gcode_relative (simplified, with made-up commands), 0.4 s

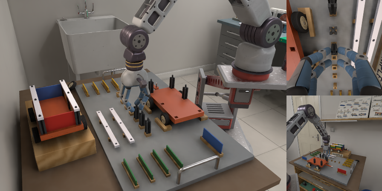R 575 -503 77, 0 0 -100, 49 -87 0, 15, tips 18 -15 146, 18 16 147, -18 15 147, -18 -15 147. Base. Camera 1342 -412 546, -87 -7 -48, -8 100 1

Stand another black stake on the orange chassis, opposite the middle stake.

G91 G1 X0.0 Y0.0 Z2.5 A0.0 B0.0 C0.0 S0.0
M100 (thumb) 0.0 18.4 -10.1
M100 (index) 0.0 -28.2 -15.9
M100 (middle) 0.0 -27.8 -15.7
M100 (ring) 0.0 27.4 -15.8
